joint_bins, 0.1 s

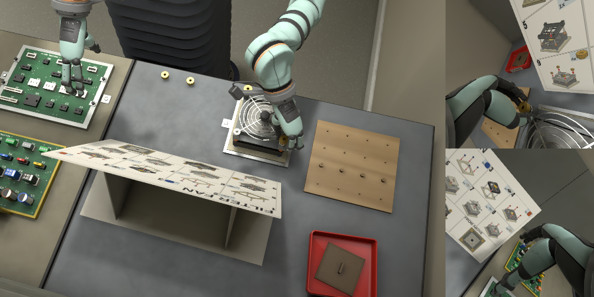R joints 122 25 -119 104 -126 59 -81, 462 15 244, 0 0 -100, 100 0 0, 81, tips 13 -10 103, 18 89 104, 3 90 105. L joints 10 33 -2 106 39 -112 95, 441 415 98, 1 -1 -100, -64 -77 1, 22, tips 12 -22 104, 20 -56 106, 5 -57 105. Torso joints 375. Base. Camera 841 386 933, -38 -10 -92, -25 97 0

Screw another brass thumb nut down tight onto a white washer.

128 128 128 128 128 128 128 255 128 128 128 128 128 128 128 128 128 142 105 143 113 110 99 162 68 128 128 128 128 128 128 128 128 128 128 128 128 128
